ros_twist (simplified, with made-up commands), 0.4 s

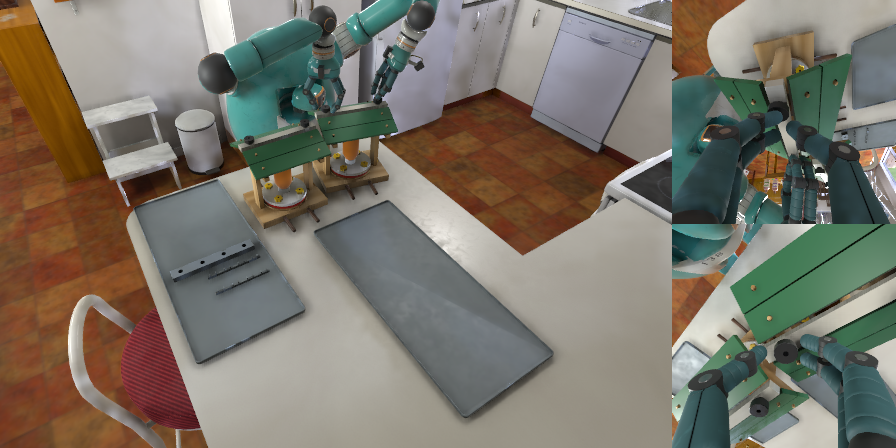R 336 -33 263, 1 0 -100, 67 74 0, 36, tips 0 -28 145, 12 26 146, -12 26 147. L 385 124 281, -20 -37 -91, 89 -46 0, 4, tips 0 11 146, 12 -10 146, -12 -10 146. Base. Camera 1319 -614 874, -61 39 -69, 53 85 0

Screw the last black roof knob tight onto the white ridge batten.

right_twist: {linear: {x: 0.000, y: 0.000, z: 0.002}, angular: {x: 0.00, y: 0.00, z: 0.00}}
right_gripper: {position: 0.016}
right_thumb: {thumb_x: 0.000, thumb_y: 0.031, thumb_z: 0.001}
right_index: {index_x: 0.000, index_y: -0.026, index_z: 0.001}
right_middle: {middle_x: 0.000, middle_y: -0.032, middle_z: 0.001}
left_twist: {linear: {x: -0.002, y: -0.001, z: 0.003}, angular: {x: 0.00, y: 0.00, z: 0.00}}
left_gripper: {position: 0.006}
left_thumb: {thumb_x: 0.000, thumb_y: 0.000, thumb_z: 0.000}
left_index: {index_x: 0.000, index_y: 0.000, index_z: 0.000}
left_middle: {middle_x: 0.000, middle_y: 0.000, middle_z: 0.000}
cmd_vel: {linear: {x: 0.000, y: 0.000}, angular: {z: 0.000}}
